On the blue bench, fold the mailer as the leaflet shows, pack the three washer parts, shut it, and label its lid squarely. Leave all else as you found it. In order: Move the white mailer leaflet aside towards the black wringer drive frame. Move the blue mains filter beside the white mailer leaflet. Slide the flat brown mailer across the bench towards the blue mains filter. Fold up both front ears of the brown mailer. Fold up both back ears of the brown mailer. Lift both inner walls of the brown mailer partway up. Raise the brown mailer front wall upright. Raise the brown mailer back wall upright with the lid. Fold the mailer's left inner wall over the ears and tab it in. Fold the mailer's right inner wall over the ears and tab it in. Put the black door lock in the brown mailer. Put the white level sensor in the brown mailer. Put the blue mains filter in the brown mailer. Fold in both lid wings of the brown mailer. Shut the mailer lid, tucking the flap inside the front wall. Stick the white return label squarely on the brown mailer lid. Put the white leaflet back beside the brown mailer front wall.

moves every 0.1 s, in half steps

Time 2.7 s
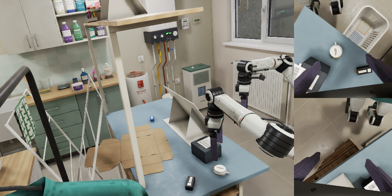C521 R616651537501600500457500410128e683597569 L557655465500600500457500410128e582601395

hold
R500496500 L500496500
R500486500e500486500 L500486500e500486500
R500474500e500472500 L500474500e500472500
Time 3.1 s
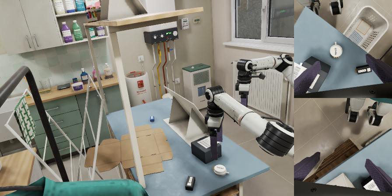C521 R616649537501600500457500410128e683596568 L557653465500600500457500410128e582600395

R500464500e500462500 L500464500e500462500
R500454500e500458498 L500454500e500458502
R500450500e500456498 L500450500e502456502
R500452500e500458500 L500452500e500458502
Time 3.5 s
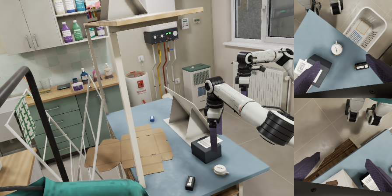C521 R616638537501600500457500410128e683587568 L557643465500600500457500410128e582591396

R500458500e500460500 L500458500e500460500
R500462500e500460500 L500462500e500460500
R500462500e500460500 L500462500e500460500
R500460500e500460500 L500460500e500460500
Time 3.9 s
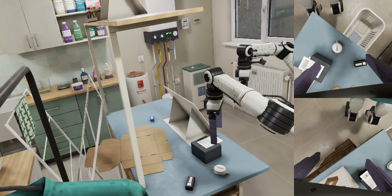C521 R616629537501600500457500410128e683578568 L557633465500600500457500410128e582582396

R500460500e500462500 L500460500e500460500
R500462500e500462500 L500462500e500462500
R500464500e500462502 L500464500e500462500
R500462500e500460502 L500462500e500460500
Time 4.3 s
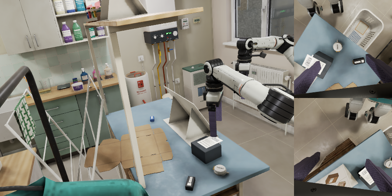C521 R616621537501600500457500410128e683569568 L557625465500600500457500410128e582573396

R500460500e500460500 L500462500e500460500
R500464500e500462500 L500464500e500462498
R500472500e500464502 L500472500e498464498
R500484500e500474504 L500484500e498476496
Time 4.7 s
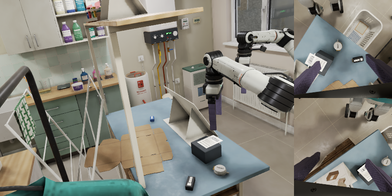C521 R616613537501600500457500410128e683560568 L557618465500600500457500410128e582565396

hold
hold
L500498500
hold
